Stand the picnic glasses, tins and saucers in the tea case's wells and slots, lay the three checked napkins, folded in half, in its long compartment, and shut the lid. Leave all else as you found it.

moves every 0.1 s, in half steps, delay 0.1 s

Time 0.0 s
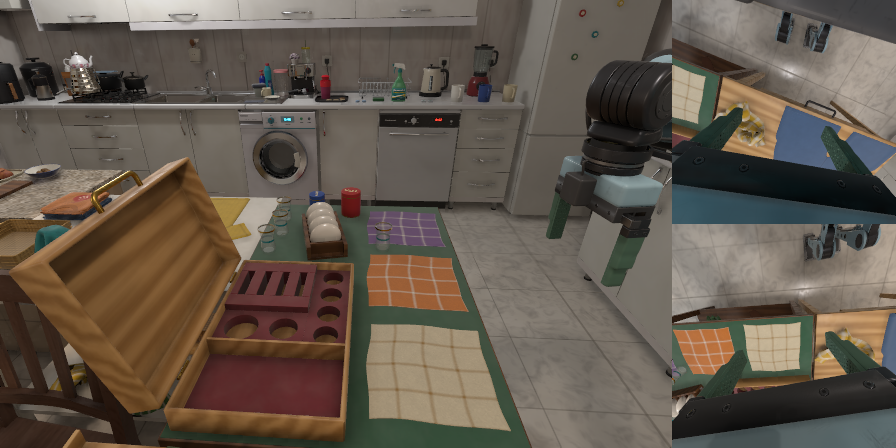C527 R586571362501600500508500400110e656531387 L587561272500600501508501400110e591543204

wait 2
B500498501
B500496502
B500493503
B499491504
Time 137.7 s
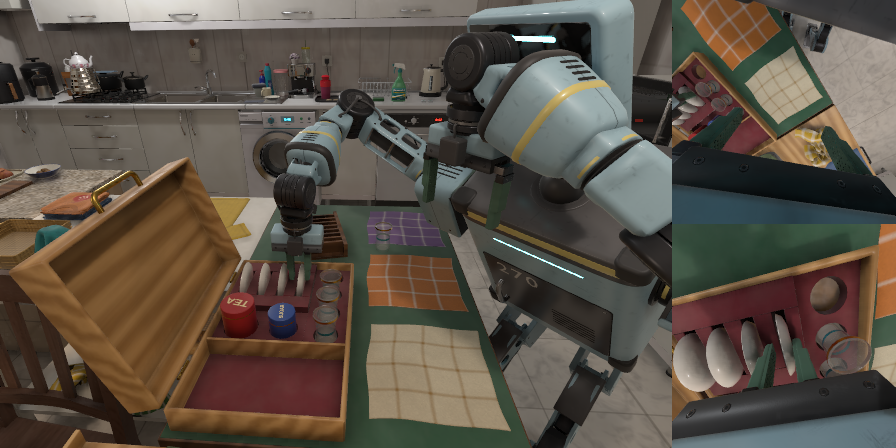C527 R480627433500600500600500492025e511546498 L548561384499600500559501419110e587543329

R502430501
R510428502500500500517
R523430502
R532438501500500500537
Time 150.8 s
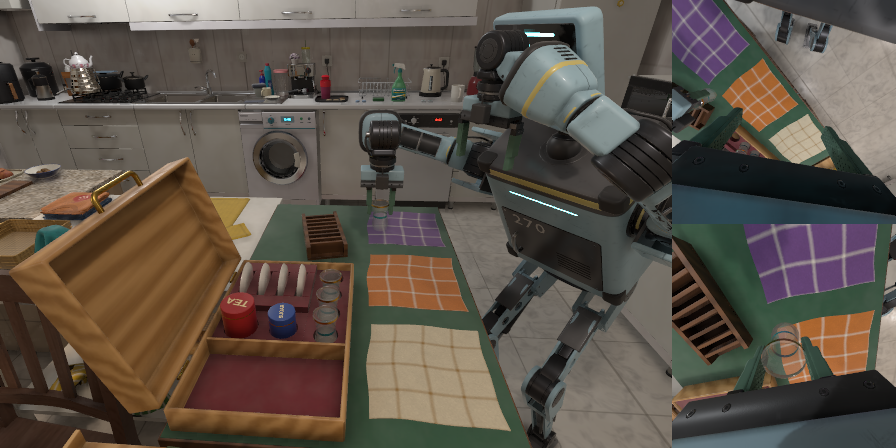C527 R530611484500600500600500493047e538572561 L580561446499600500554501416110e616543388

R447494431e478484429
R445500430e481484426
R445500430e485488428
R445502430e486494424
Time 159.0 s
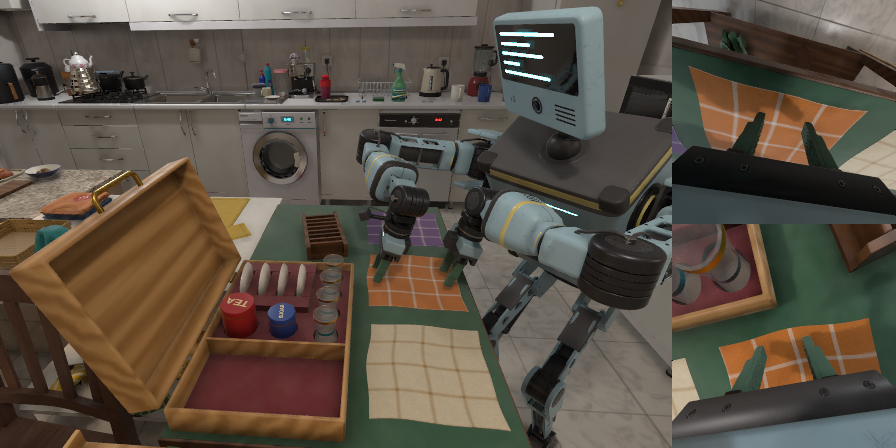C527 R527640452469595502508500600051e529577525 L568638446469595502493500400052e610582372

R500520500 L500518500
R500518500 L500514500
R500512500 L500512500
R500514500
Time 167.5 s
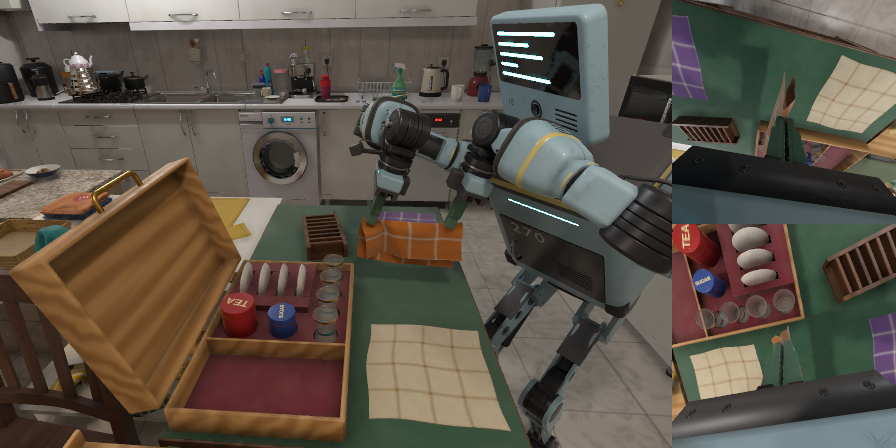C527 R519595437469595502507500600002e527557513 L560593431469595503492500400002e608558362

B556532500
B558533499
B557533499
B555532499
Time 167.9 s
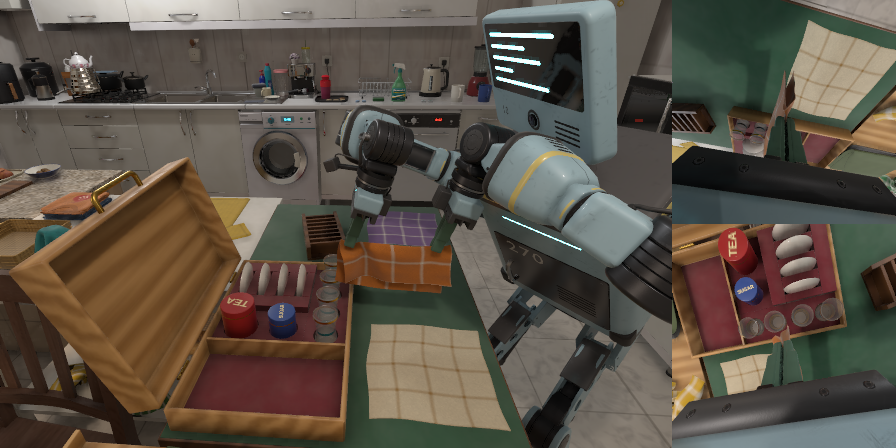C527 R507595415469595502507500600002e515557489 L549594409469595503492500400002e595558339

R501500503 B551529500
B547526500
B540523500
B532518499
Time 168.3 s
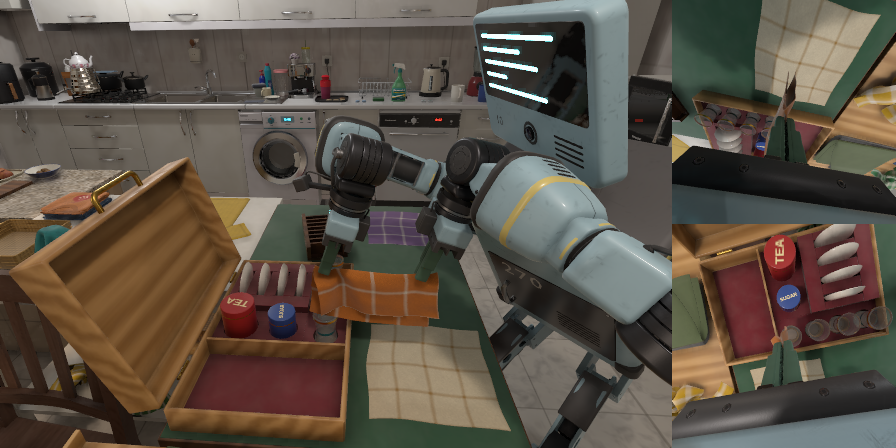C527 R494595390469595503508500600002e503557467 L535594384469595503492500400002e583558316

B522513499
B512507500
hold
hold
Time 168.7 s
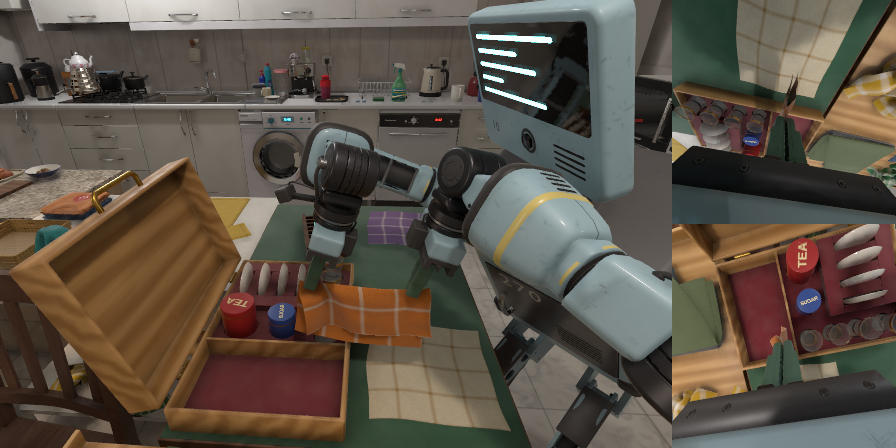C527 R489595382469595503508500600002e497557456 L531594375469595503491501400002e577558305

hold
hold
hold
hold
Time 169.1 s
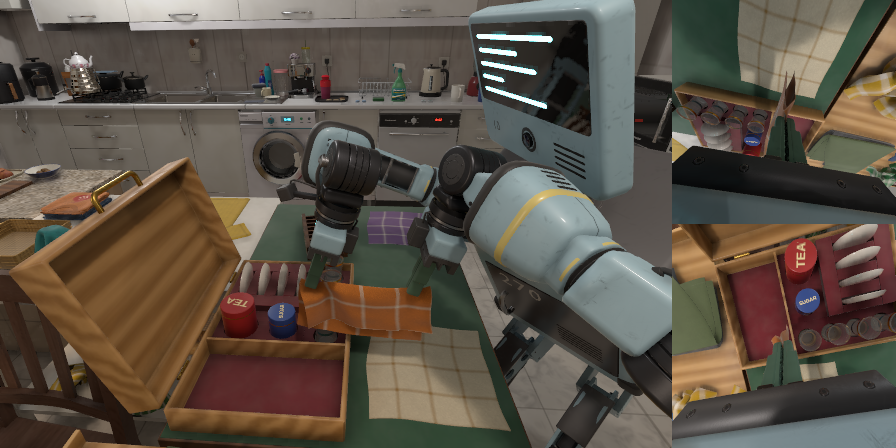C527 R490595382469595502508500600002e497557456 L531594376469595503491500400002e577558305

hold
hold
hold
hold
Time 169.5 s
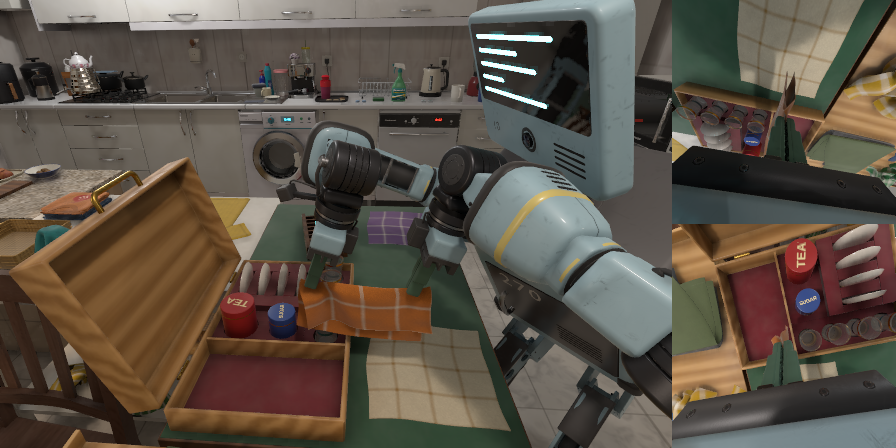C527 R490595382469595502508500600002e497557456 L531593376469595503491500400002e577558305

hold
hold
hold
hold
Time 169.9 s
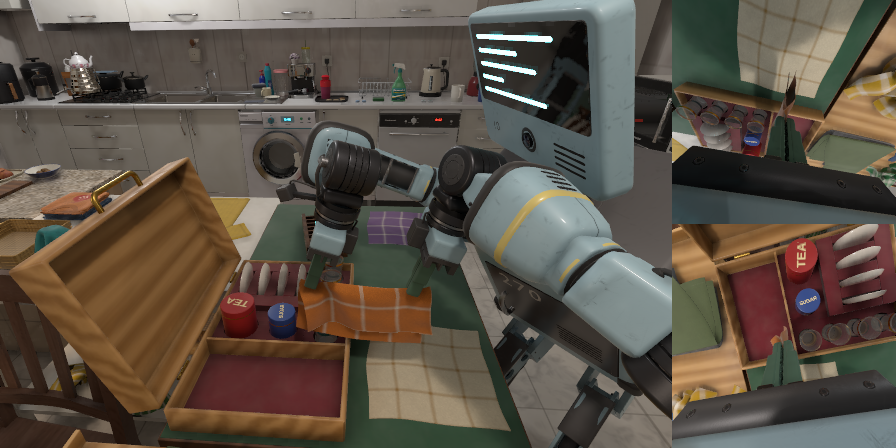C527 R490595382469595502508500600002e497557456 L531593376469595503491500400002e577558305

hold
hold
hold
hold
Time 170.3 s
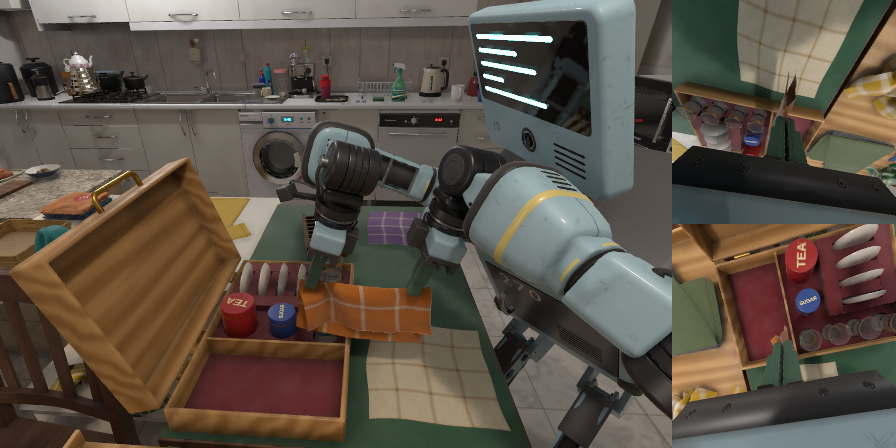C527 R490595382469595502508500600002e497557456 L531593376469595503491500400002e577558305

hold
hold
hold
hold
B500499496
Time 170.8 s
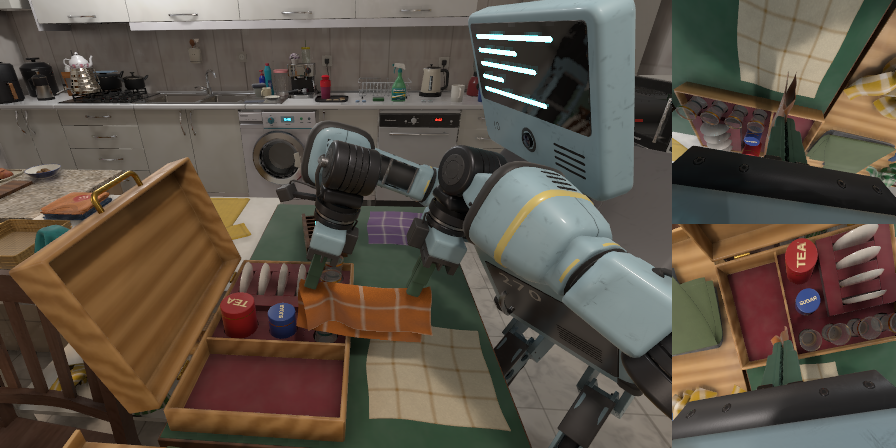C527 R490595382469595502508500600002e497557456 L531593376469595503491500400002e577558305

B502498484
B505496471
B506495467
B504496478
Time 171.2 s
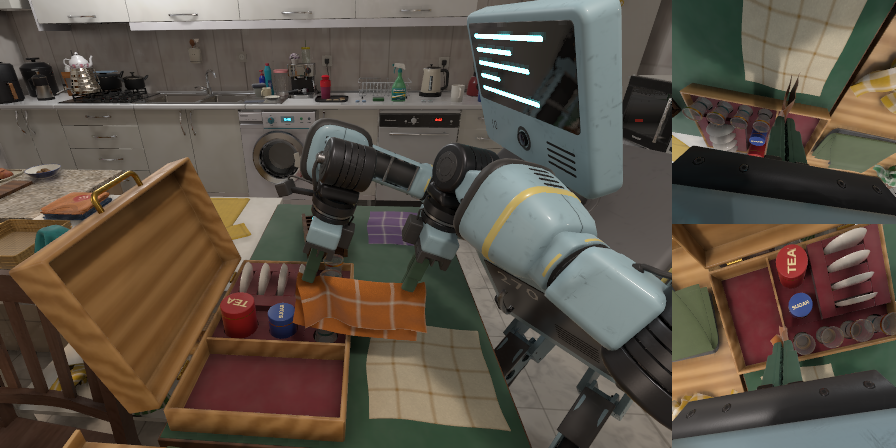C527 R487595388469595504512500599002e498557462 L528593380469595504487500401002e571558308

hold
hold
hold
hold
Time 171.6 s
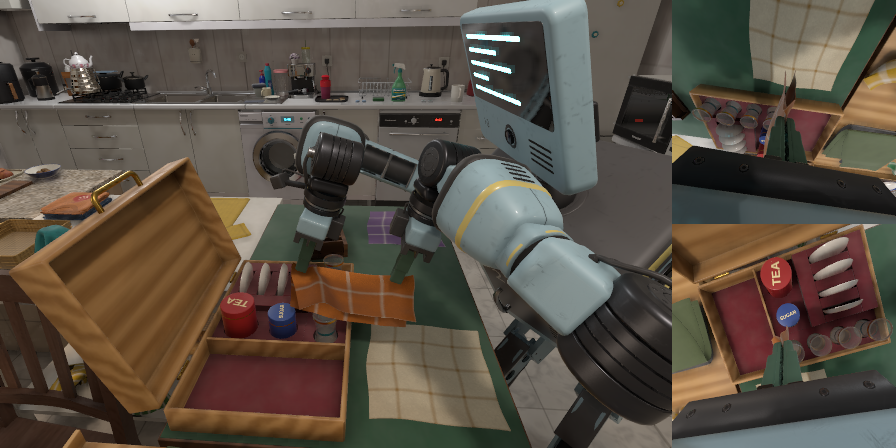C527 R485595394470595505516500599002e499557467 L526593385470595505483500401002e566558310

hold
hold
hold
hold
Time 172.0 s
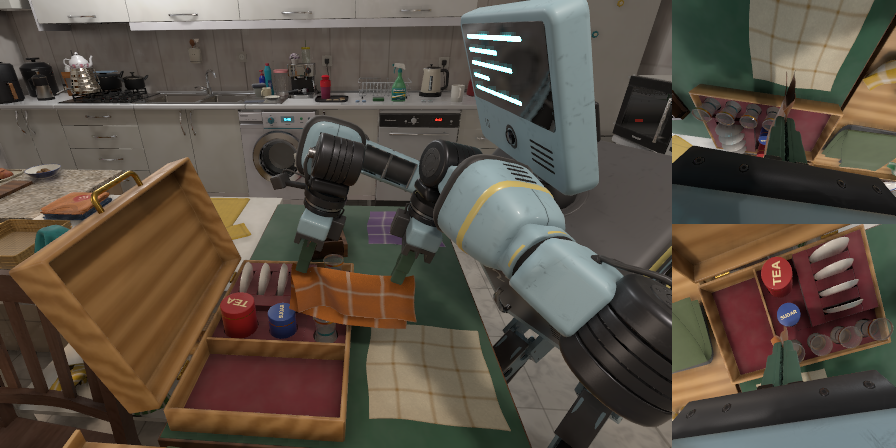C527 R485595394470595505516500599002e499557467 L526593384469595505483500401002e566558310

hold
hold
hold
hold
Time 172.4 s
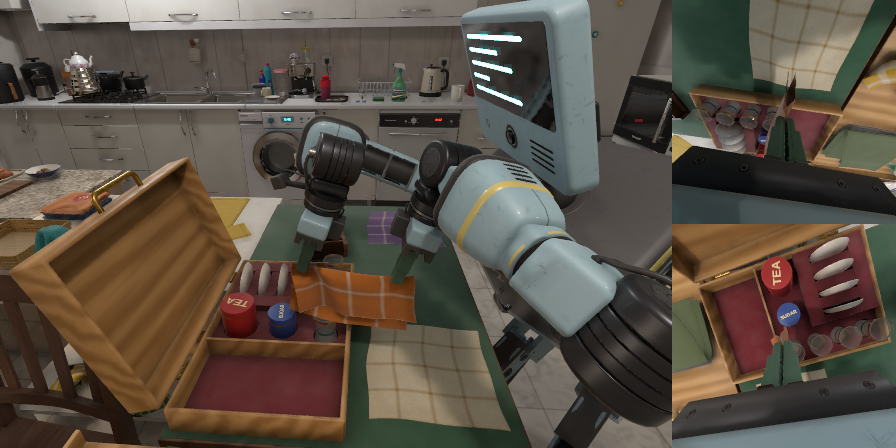C527 R485595394470595505516500599002e499557467 L526594384470595505483500401002e566558310

hold
hold
hold
hold
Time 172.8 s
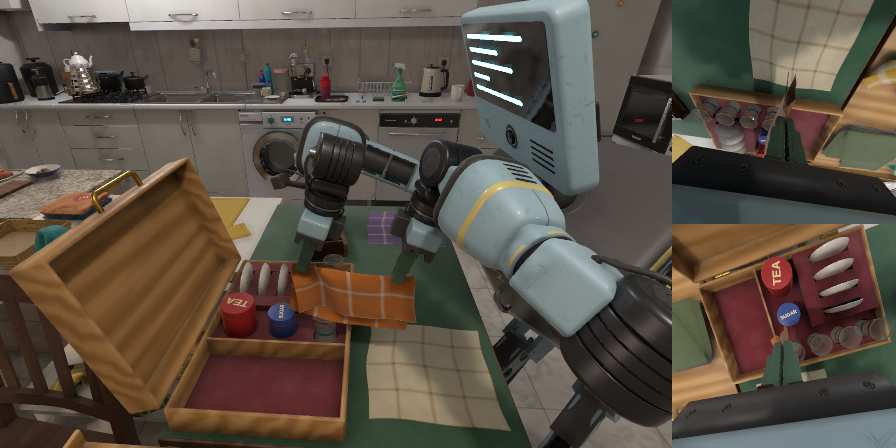C527 R485595394470595505516500599002e499557467 L526593384469595505483500401002e566558310

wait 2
R494500498 L494500498
R487502495 L486502497
R474504490500498500500 L475504493500498500500
R463504484 L463504490500496500500
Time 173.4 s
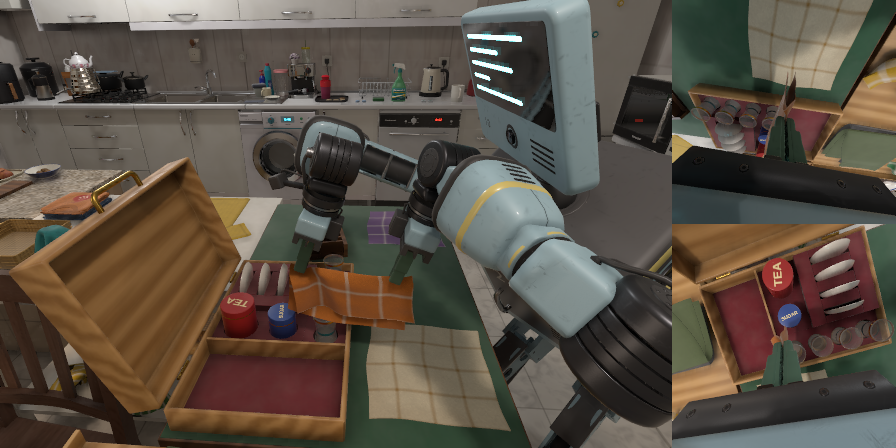C527 R484595394470595505516500599002e499557467 L524594384470595505483500401002e566559310

R454504480500496500500 L453504488
R448504480 L447506486500496500500
R444506479499496502500 L446506486
R445506477499496502500 L446506486499496502500
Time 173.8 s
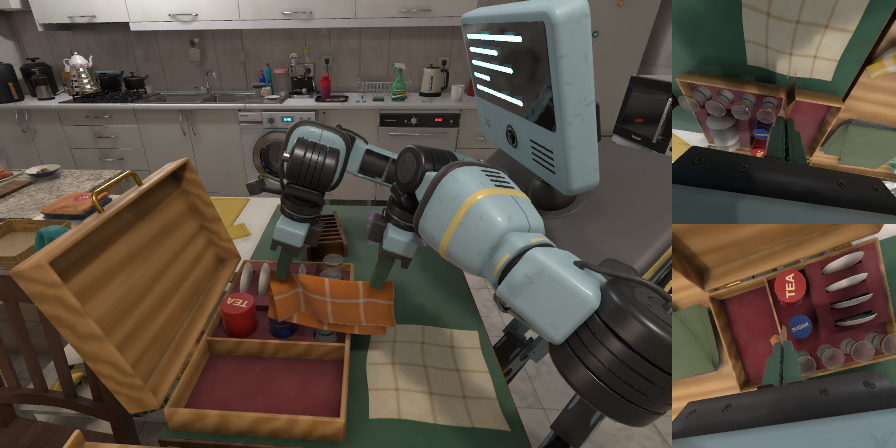C527 R474596390470595504513500599002e498559463 L515595382470595505486500401002e564561312

R447504477500496500500e500500472 L446506486499496502500
R447506477500496500500 L446506486500496500500
R446506479499496502500 L446504486500496500500
R444506479499496502500 L446506486
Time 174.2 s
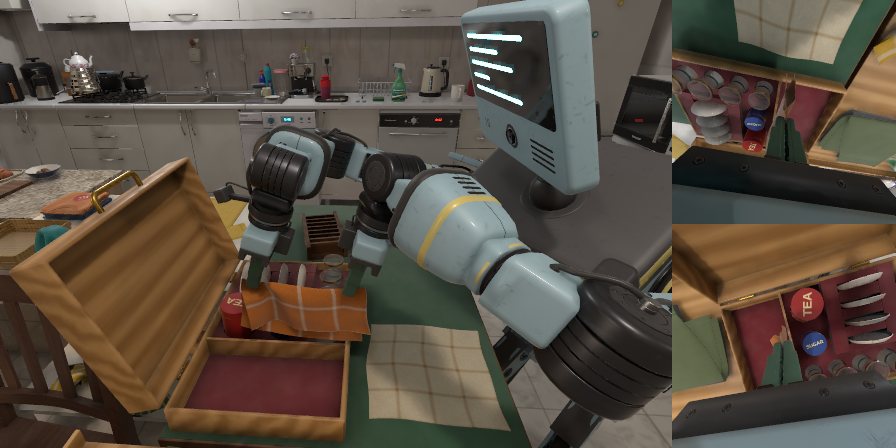C527 R462597385470595503510500599002e497560456 L503596378470595504489500401002e562562315

R446506479499496502500 L447510486499496502500
R450514479500496500500 L451516488
R461530485 L462530492499496502500
R471542491 L475544497
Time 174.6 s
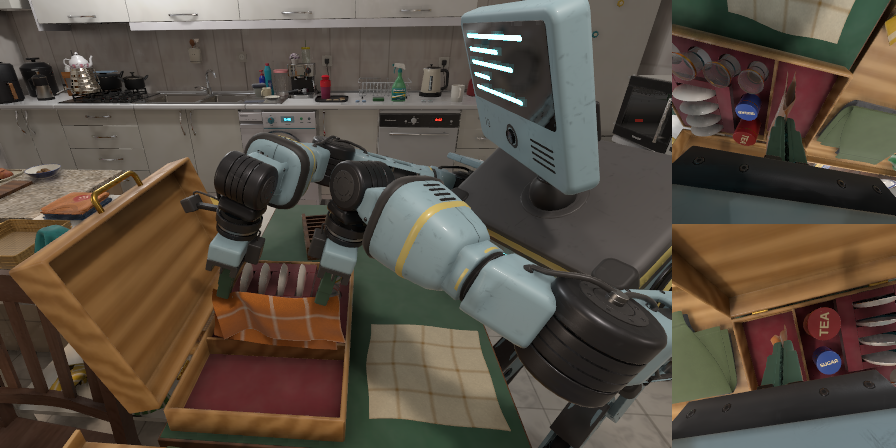C527 R451599380470595502508500600002e497562448 L492598375469595503491500400002e559564319

R486548497 L489546500
R496544500e495514507 L499540502502500501500
R501532503 L502530501
R501518503 L500518500
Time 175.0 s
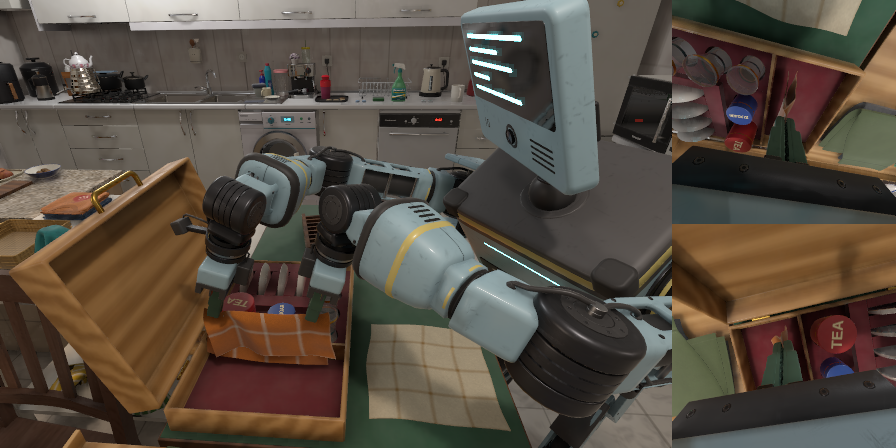C527 R447609379470595502507500600002e496567447 L488607375469595502492500400002e558569320

L500508500
R500502500
hold
hold
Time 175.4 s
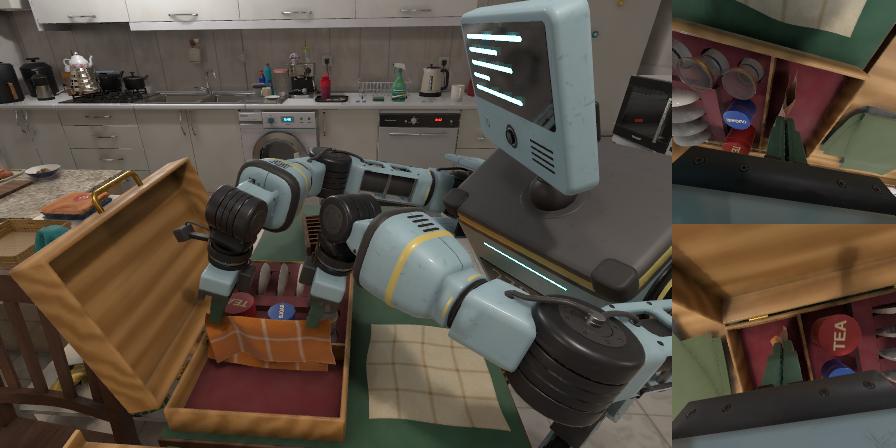C527 R447611380470595502507500600002e496568448 L488610375469595503492500400002e558571319

hold
hold
hold
hold
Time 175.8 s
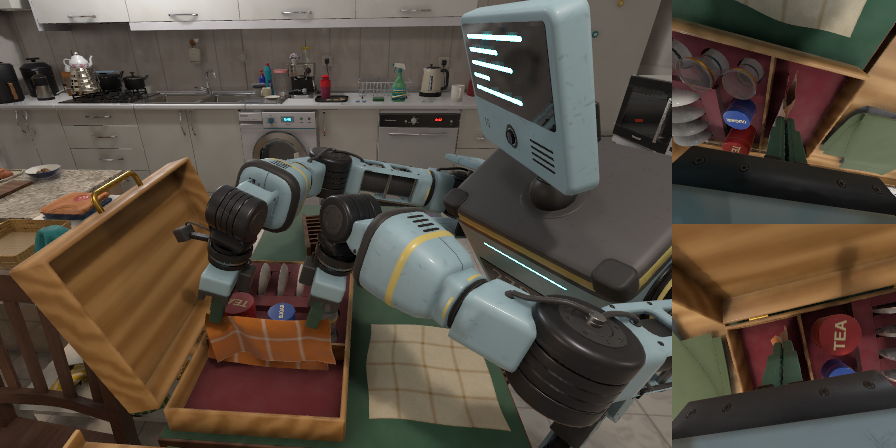C527 R447611379470595502507500600002e496568448 L488610375469595503492500400002e558571319

hold
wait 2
R499502502 L501502503
R500504504 L502504507
R501510509 L503510510
